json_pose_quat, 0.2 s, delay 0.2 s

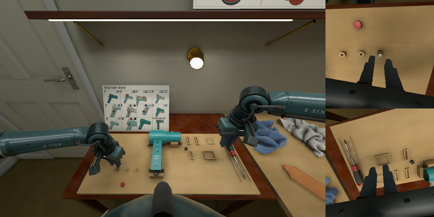R 372 -250 913, 1 0 -100, 0 100 0, 14. L 352 216 787, 0 0 -100, 26 97 0, 21. Base. Head 0 38. Camera 116 0 1288, 79 0 -61, 0 -100 0
{"right": {"position": [0.372, -0.250, 0.913], "rotation": [0.004, 0.002, 1.000, 0.002], "gripper": 0.014}, "left": {"position": [0.352, 0.216, 0.787], "rotation": [0.000, 0.131, 0.991, -0.001], "gripper": 0.021}, "base": [0.000, 0.000, 0.000], "head": [0.001, 0.662]}

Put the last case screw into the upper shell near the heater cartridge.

{"right": {"position": [0.372, -0.250, 0.914]}, "left": {"position": [0.352, 0.215, 0.786], "rotation": [0.001, 0.132, 0.991, -0.001]}}
